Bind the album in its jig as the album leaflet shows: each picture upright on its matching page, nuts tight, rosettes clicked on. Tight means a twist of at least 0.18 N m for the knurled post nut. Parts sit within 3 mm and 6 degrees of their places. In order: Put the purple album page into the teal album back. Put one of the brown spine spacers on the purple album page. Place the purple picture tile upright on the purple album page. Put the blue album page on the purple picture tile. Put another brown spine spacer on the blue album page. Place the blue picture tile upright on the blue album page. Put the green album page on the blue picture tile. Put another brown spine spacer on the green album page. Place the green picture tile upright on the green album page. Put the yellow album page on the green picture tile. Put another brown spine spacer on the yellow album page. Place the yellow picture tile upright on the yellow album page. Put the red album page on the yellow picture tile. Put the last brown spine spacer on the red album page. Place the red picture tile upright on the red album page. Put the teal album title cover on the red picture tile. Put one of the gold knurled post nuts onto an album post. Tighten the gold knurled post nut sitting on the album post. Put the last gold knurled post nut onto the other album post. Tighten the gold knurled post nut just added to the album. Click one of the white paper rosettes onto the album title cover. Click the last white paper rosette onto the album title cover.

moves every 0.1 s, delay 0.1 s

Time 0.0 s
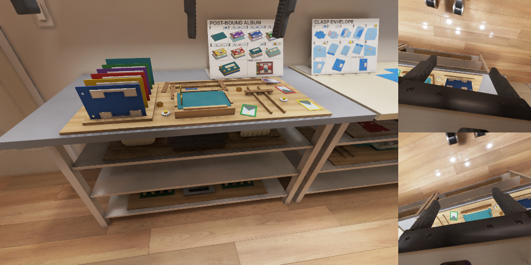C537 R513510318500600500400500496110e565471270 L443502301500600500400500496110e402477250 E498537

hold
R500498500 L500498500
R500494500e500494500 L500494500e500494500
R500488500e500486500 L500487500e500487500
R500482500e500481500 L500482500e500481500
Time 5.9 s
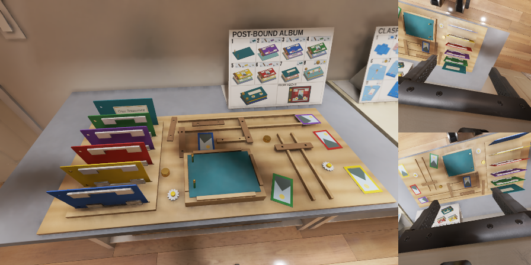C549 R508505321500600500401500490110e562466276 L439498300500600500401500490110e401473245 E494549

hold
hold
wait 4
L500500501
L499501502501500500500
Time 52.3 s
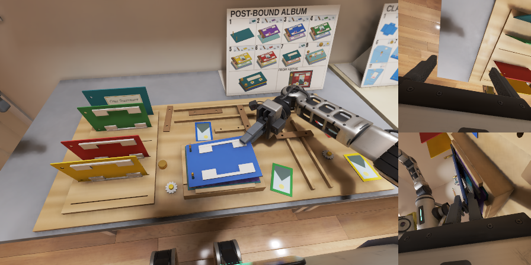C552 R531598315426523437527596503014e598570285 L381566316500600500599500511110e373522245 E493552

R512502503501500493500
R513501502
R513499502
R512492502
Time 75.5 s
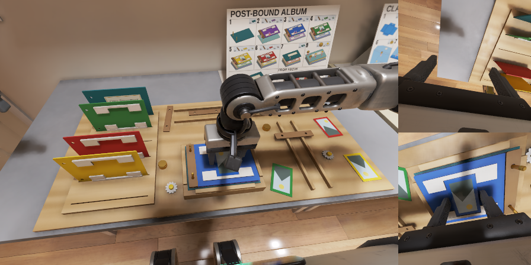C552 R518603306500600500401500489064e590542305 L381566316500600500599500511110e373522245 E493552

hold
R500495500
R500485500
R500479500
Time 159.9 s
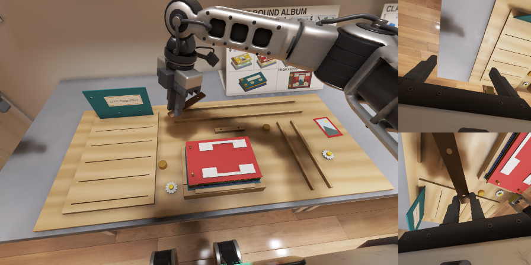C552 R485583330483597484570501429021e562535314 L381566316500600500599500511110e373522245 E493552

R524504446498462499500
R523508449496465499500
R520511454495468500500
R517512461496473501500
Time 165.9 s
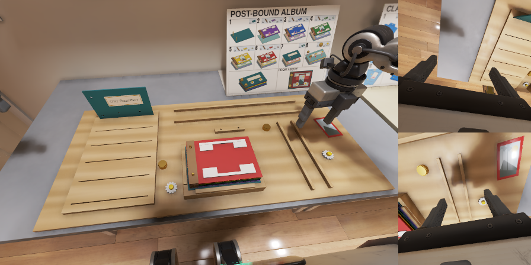C552 R587595333500600493599501516078e622534273 L381566316500600500599500511110e373522245 E493552

R555506526505499500500
R540509519504499500500
R524512512502499500500
R510509506
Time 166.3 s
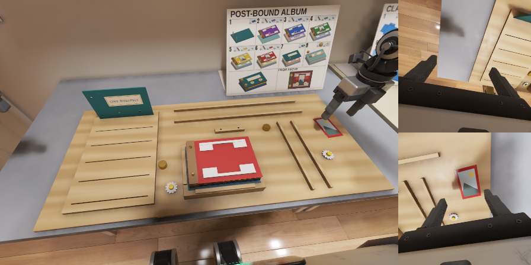C552 R610599343500600500598500518078e622534272 L381566316500600500599500511110e373522245 E493552

hold
hold
hold
hold
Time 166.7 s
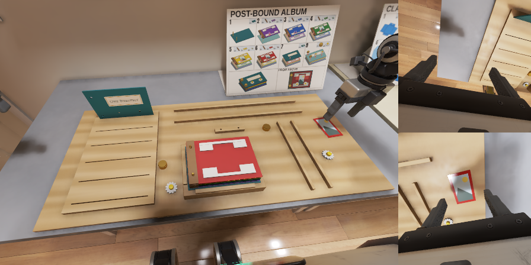C552 R613601344500600500598500518078e622535273 L381566316500600500599500511110e373522245 E493552

hold
hold
hold
R499500500
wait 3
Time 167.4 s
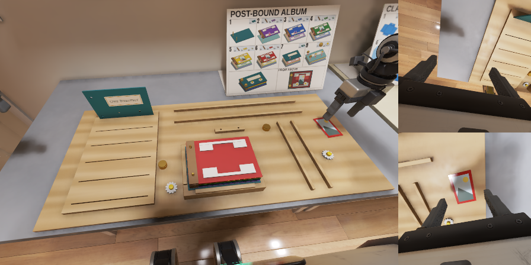C552 R612601344500600500598500518078e622534273 L381566316500600500599500511110e373522245 E493552

R499511500
R498522500
R498526500500499500500
R499523500
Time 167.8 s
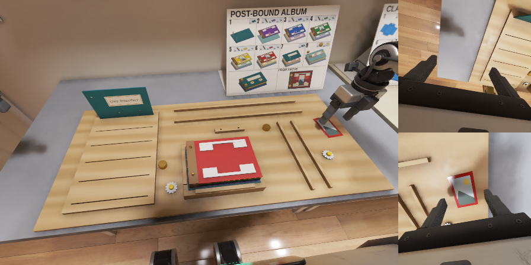C552 R612607344500600500598500518078e621536274 L381566316500600500599500511110e373522245 E493552

R499517499
R500512500
R500506500
hold
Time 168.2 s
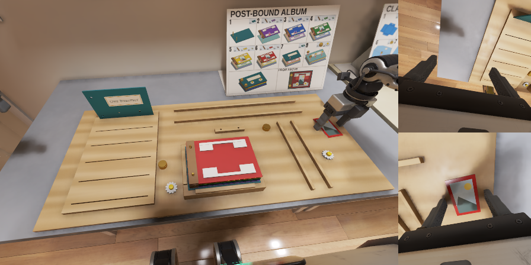C552 R612614344500600500598500519078e620538275 L381566316500600500599500511110e373522245 E493552

hold
R500500500500500500460
R500500500500500500460
R500500500500500500460
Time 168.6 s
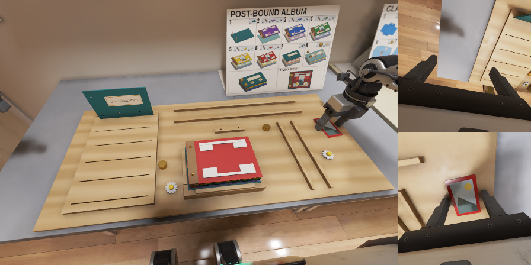C552 R612614344500600501598500519055e620538275 L381566316500600500599500511110e373522245 E493552

R500500500500500500490
R500500500500500500490
R500500500500500500490
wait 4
R499488499
R496475498
R484467494500501500500
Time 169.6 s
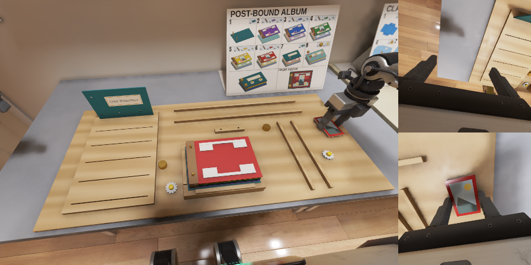C552 R611610344500600501598500519055e621538275 L381566316500600500599500511110e373522245 E493552

R471466488
R461465484500501500500
R455465481
R450469480499501501500
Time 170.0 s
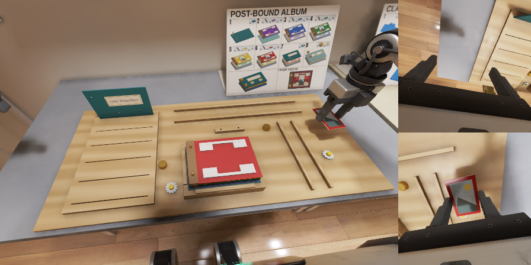C552 R598595338500600501598499518055e623534271 L381566316500600500599500511110e373522245 E493552

R447476478499502501500
R444485477e494496513
R442492477500501500500
R441497477500502500500
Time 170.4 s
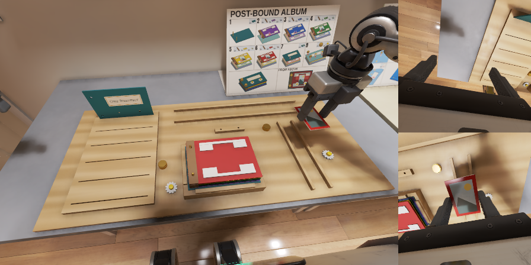C552 R578586330500600501599500516055e622532273 L381566316500600500599500511110e373522245 E493552

R441500476
R442502476499501501500
R442504476499502501500
R442506477e468505536
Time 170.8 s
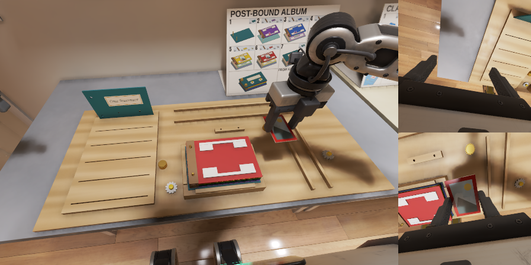C552 R549586319500600501599500514055e615533284 L381566316500600500599500511110e373522245 E493552

R443508477500502500500
R446511478
R451514480500501501500
R465516486
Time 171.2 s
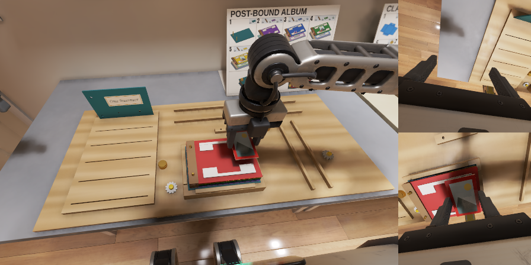C552 R525590309501600501599499511055e599537300 L381566316500600500599500511110e373522245 E493552

R481516492
R493510497
hold
R500500500
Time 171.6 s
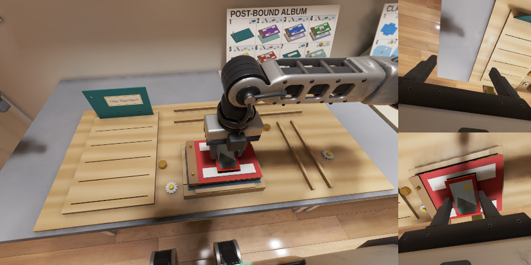C552 R517595306500600501599500511055e590541305 L381566316500600500599500511110e373522245 E493552

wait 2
R501504500
R502507500
R502508500
R501507500
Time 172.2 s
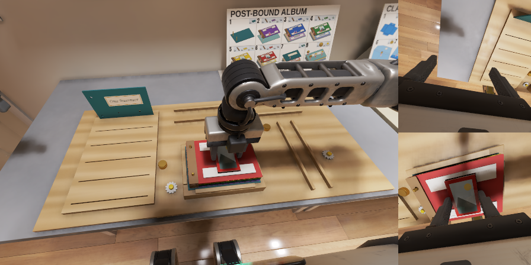C552 R518597306500600501599500511055e590542305 L381566316500600500599500511110e373522245 E493552

R500504500
hold
hold
R500500500500500499510
R500500500500500499509
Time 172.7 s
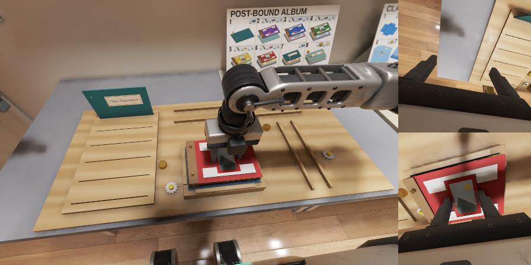C552 R518599306500600501599500511055e590543304 L381566316500600500599500511110e373522245 E493552

hold
hold
R500498500
R500493500
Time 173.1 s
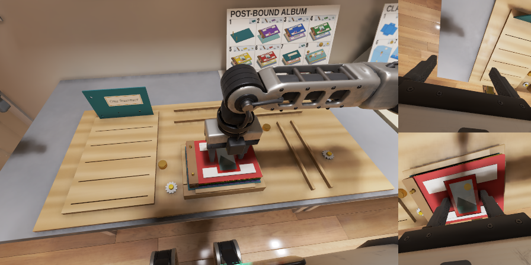C552 R518599306501600501599499511064e590543305 L381566316500600500599500511110e373522245 E493552

R500487500
R500486500
R500488500
R500493500
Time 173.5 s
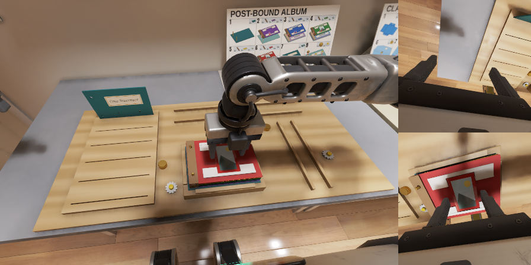C552 R518594306501600501599499511064e590541305 L381566316500600500599500511110e373522245 E493552

hold
hold
R495499506501496503468
R489498512503492505500
